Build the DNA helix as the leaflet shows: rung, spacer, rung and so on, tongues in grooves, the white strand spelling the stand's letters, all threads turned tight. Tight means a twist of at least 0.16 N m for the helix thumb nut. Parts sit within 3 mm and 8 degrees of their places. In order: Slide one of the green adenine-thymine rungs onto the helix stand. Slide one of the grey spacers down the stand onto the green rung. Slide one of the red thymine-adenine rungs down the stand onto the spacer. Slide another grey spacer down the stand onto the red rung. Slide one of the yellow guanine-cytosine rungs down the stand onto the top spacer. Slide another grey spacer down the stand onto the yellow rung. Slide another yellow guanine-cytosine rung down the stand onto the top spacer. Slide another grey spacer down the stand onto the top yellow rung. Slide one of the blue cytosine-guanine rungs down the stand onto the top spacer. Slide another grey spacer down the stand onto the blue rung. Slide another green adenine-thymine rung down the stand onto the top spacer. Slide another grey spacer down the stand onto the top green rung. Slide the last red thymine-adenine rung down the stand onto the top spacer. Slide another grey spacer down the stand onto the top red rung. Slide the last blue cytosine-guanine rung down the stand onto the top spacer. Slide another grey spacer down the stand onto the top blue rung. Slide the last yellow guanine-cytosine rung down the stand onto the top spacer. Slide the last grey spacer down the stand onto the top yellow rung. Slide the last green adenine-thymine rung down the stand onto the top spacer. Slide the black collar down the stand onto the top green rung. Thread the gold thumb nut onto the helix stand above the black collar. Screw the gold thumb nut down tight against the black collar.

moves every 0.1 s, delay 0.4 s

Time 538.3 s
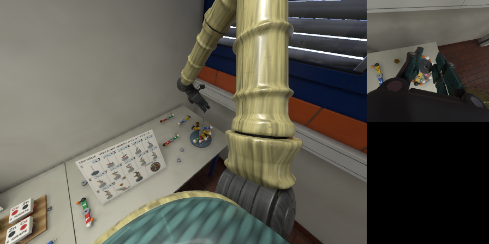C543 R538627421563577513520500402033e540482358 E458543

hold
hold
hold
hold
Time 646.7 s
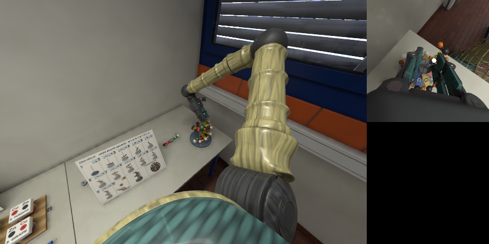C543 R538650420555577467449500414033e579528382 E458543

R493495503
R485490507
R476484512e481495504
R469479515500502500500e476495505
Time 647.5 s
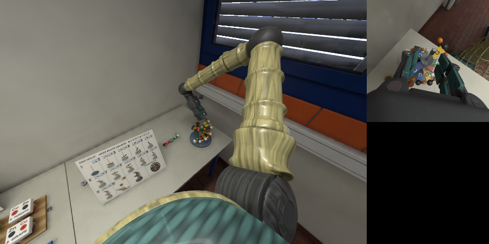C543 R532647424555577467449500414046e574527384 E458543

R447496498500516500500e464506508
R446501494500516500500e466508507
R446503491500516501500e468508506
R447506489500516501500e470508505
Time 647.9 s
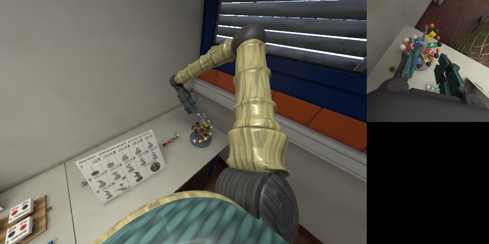C543 R511638430549576458434500425046e554526388 E458543

R448508488501516501500e472509504
R448509486500516500500e473511504
R449511485500516500500
R448512485500516501500
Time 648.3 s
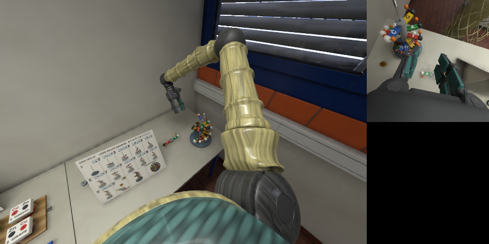C543 R487638428537576447418500442046e539529391 E458543

R449513484500516501500
R450513483500517501500e480511502
R451513483501517501500e483510501
R451514483501516501500e481510500
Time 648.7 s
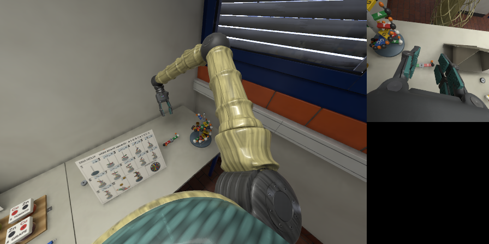C543 R465643422525576440407501463046e527534392 E458543

R450515482500516501500e479511500
R450516482500517501500e480509499
R451515482500517501500e480509499
R452516482500517500500e480510498
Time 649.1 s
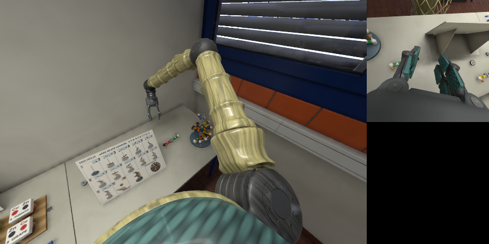C543 R443648416510577437401500485046e516538392 E458543

R453516482500516500500e480511498
R452517481501516501500
R452517481501517501500
R452518481500517501500
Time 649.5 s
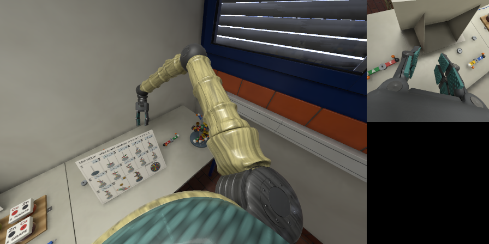C543 R421655408495576436400501509046e506543392 E458543

R453518482500516501500
R453518482501516501500
R453518481501517500500e479511494
R454518481500517500500e478514494
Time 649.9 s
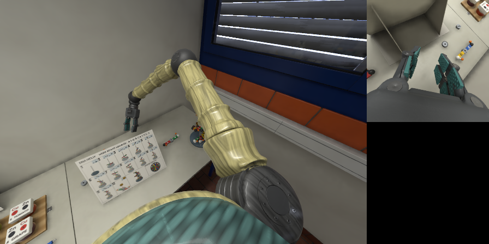C543 R400663401480576439405501532046e496548390 E458543

R455520481500516501500
R454520481501516501500
R454521481501517500500
R454520481501517501500
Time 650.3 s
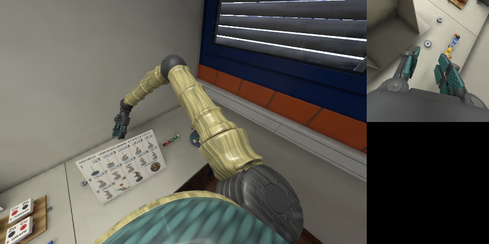C543 R379671393466577445416501554046e485553387 E458543

R456522481501517501500
R458523482501516500500
R463522485501513500500
R470520488501509501500
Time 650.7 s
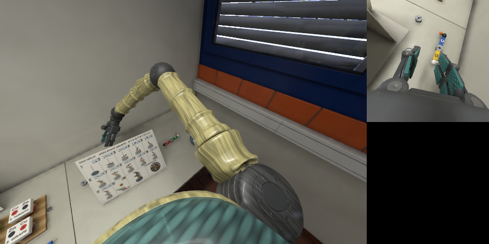C543 R361678386456577453428501570046e475557383 E458543

R479516491500505501500
R488512495
R494507498501501500500
R498504499501501500500
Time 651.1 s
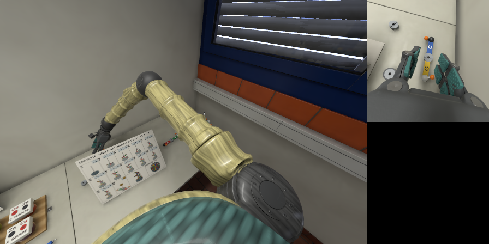C543 R342689378446577465446501584046e459566374 E458543

hold
hold
R500500500
hold
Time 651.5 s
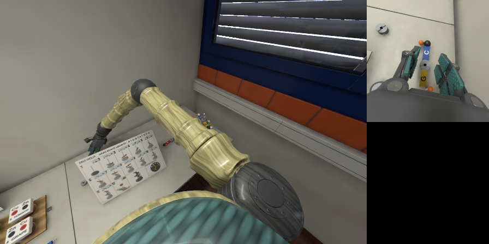C543 R336693375445577467449501586046e456570372 E458543

R499502499
R497508498
R495515497
R495518497
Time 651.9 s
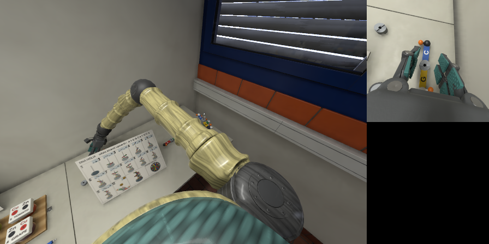C543 R336694375445577467449500586046e456570372 E458543

R497518498
R499513500
R501510500
R500506500
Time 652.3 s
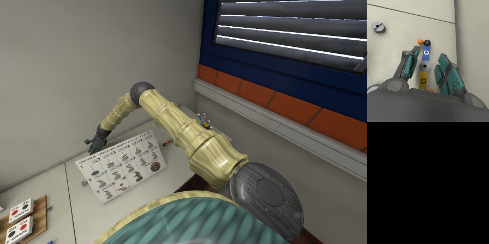C543 R335698375445577467449500586046e453575371 E458543

R500503500
hold
hold
hold
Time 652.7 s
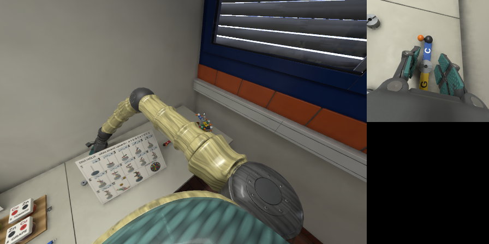C543 R334704374445577467449500586046e453580370 E458543

hold
R500500499500500500460
R500500499500500500460
R500500500500500500460
R500500500500500500467
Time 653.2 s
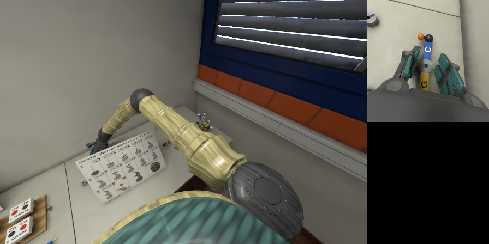C543 R334704374445577467449500586046e453580370 E458543

hold
hold
hold
hold
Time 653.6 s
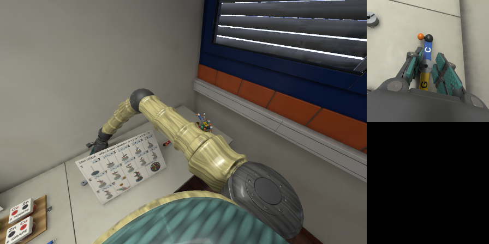C543 R334704374445577467449500586033e453580370 E458543

R500494500e503498503
R500486500
R501474501500499500500
R504464502500497500500
R512458507500492500500
R521456514500488500500
R530459520500486500500
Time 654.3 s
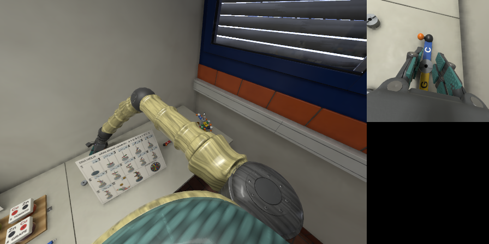C543 R334701374445577467449500586033e454575371 E458543

R536463523499486499500
R539467523499486499500
R541470523500485499500
R543473523500485500500e530485514
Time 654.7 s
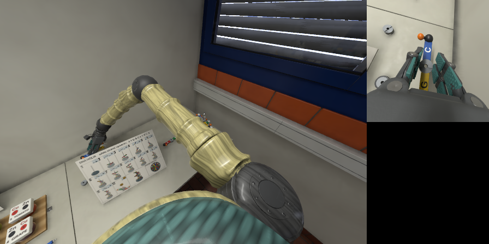C543 R341683379449577461439499579033e462561376 E458543

R544474523499486500500e530486513
R545475522499486499500e529488512
R546475521500486499500
R547477520500486499500
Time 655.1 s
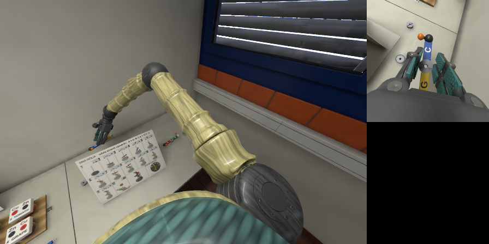C543 R358669388458577452424499565033e475552382 E458543

R548477520500485499500
R548479519500485499500
R549480518500486499500
R550481518500486499500
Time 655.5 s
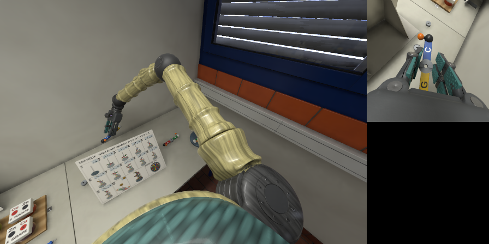C543 R378658397468577444413500549033e487546386 E458543

R551481517500485499500e528491506
R551482516499485499500
R551483516499486499500
R552483514500486499500
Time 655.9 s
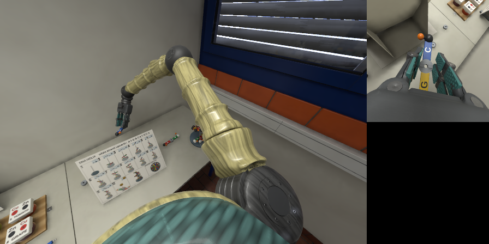C543 R399649406481577439405500530033e499540389 E458543

R552483513500486500500
R553484512500486499500e529490501
R554486512500486499500
R553487511500486499500
